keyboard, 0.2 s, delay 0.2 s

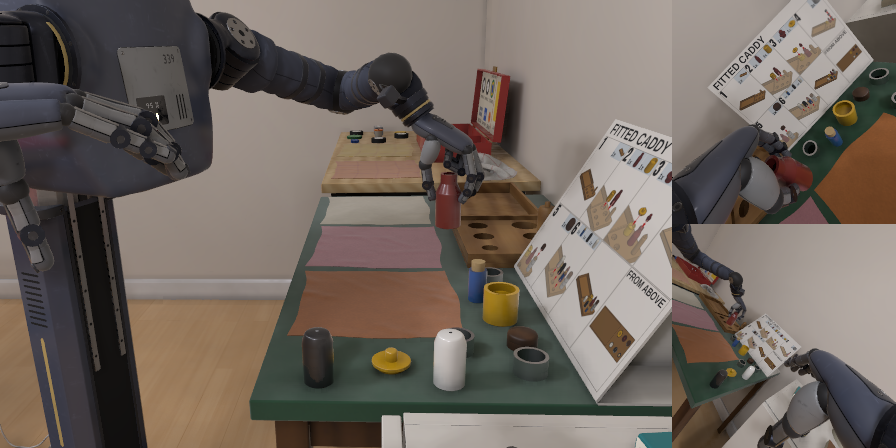R -182 118 445, 43 87 25, 75 -50 43, 96, tips 15 -12 123, 21 106 124, 4 106 125, -13 107 122, -28 104 102. L 184 251 979, 0 100 0, -96 0 29, 36, tips 15 -20 124, 23 -71 125, 6 -72 125, -10 -43 56, -22 -42 51. Base. Camera 1150, -1 29 96, 100 3 0

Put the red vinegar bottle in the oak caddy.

L> d25 w26 q3 x15
